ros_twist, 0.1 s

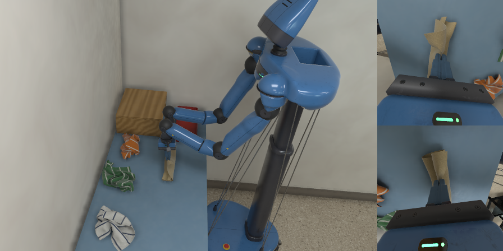R 512 -93 939, -10 0 -99, -99 0 10, 2. L 518 59 952, -10 0 -99, 99 0 -10, 3. Base. Camera 471 1508 2245, -3 -81 -59, -100 -3 9

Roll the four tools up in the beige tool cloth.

right_twist: {linear: {x: 0.077, y: -0.005, z: -0.044}, angular: {x: -0.04, y: 0.19, z: 0.00}}
right_gripper: {position: 0.001}
left_twist: {linear: {x: 0.089, y: 0.000, z: -0.054}, angular: {x: 0.04, y: 0.16, z: 0.00}}
left_gripper: {position: 0.002}
cmd_vel: {linear: {x: 0.000, y: 0.000}, angular: {z: 0.00}}
